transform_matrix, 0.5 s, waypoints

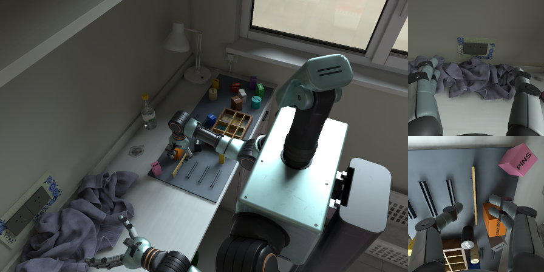R 539 -265 90, 9 0 -100, 100 2 9, 46, tips 0 -32 145, 12 31 147, -12 31 147. L 481 247 315, 98 0 -19, 0 -100 0, 126, tips 0 75 145, 12 -74 147, -12 -74 147. Base. Camera 42 474 1210, 30 -60 -74, -90 -44 -1
right matrix: -0.017 0.996 0.088 0.539 1.000 0.017 0.002 -0.265 0.001 0.089 -0.996 0.090; gripper: 0.046; thumb: 0.000 -0.032 0.145; index: 0.012 0.031 0.147; middle: -0.012 0.031 0.147
left matrix: 0.192 -0.003 0.981 0.481 0.002 -1.000 -0.003 0.247 0.981 0.003 -0.192 0.315; gripper: 0.126; thumb: 0.000 0.075 0.145; index: 0.012 -0.074 0.147; middle: -0.012 -0.074 0.147
base: 0.000 0.000 0.000

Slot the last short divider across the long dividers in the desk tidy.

right matrix: -0.013 0.996 0.091 0.539 1.000 0.013 0.003 -0.265 0.002 0.091 -0.996 0.069; middle: -0.012 0.030 0.147
left matrix: 0.192 -0.003 0.981 0.481 0.003 -1.000 -0.003 0.247 0.981 0.003 -0.192 0.315
